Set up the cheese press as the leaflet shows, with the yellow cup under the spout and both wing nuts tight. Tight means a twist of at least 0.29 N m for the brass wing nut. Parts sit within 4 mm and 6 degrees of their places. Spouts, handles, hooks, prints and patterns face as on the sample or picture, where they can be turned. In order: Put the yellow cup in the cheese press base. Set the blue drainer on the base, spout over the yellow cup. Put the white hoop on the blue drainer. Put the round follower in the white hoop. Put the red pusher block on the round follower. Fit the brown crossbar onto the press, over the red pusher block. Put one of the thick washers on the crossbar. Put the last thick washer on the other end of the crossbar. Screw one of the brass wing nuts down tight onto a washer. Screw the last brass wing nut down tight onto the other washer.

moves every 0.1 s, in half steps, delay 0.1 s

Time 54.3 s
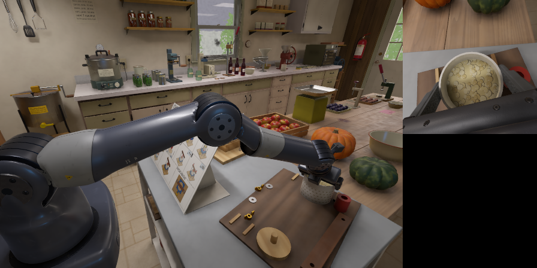C526 R608624392548576544568499427102e506543346

R493454508
R480432527502498499500
R462424548502496499500
R453422564499494498500
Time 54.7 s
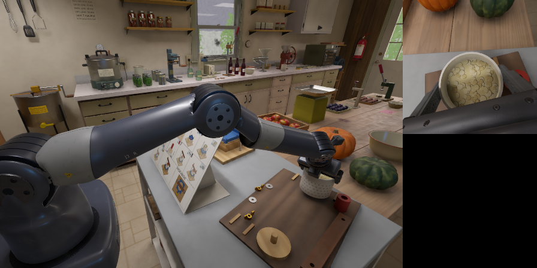C526 R606616395547576545569500428102e504536348

R446428573500492500500
R444432574500490500500
R446432573500490500500
R445428575500492500500
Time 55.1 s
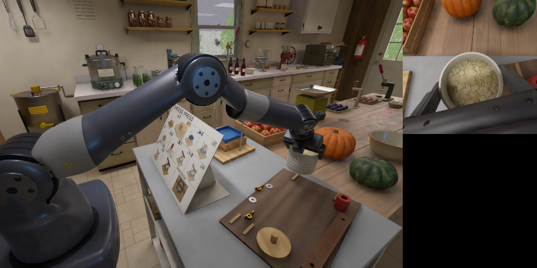C526 R595601410545576547573499432102e497522354

R444430574500492500500
R444430574502492499500
R444432574500492500500
R445430575500492500500
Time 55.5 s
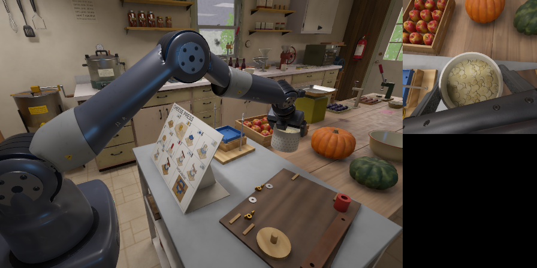C526 R583587426542576550577499436102e488512360

R447432574500492500500
R444432574502490499500
R443434574502490499500
R442438577500492500500
